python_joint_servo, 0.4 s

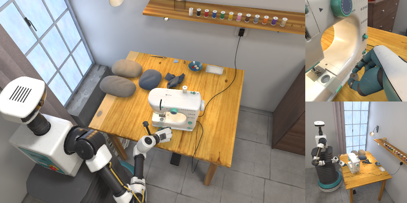R joints -34 37 122 -27 -48 125, 365 -383 91, 65 20 -74, 40 -91 10, 6, tips 15 31 124, 16 59 125, 7 45 62, -10 42 56, -22 42 51. Torso joints 333. Camera -224 -616 1286, 52 25 -82, 32 -94 -9
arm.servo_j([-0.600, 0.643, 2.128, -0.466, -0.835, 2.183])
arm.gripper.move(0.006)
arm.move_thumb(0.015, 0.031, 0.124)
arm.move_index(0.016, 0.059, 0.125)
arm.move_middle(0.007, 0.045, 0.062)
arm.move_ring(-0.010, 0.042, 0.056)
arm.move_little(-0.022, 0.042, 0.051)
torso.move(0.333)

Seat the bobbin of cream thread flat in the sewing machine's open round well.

arm.servo_j([-0.553, 0.562, 2.143, -0.333, -0.741, 2.057])
arm.gripper.move(0.000)
arm.move_thumb(0.016, 0.041, 0.121)
arm.move_index(0.017, 0.048, 0.121)
arm.move_little(-0.021, 0.042, 0.051)
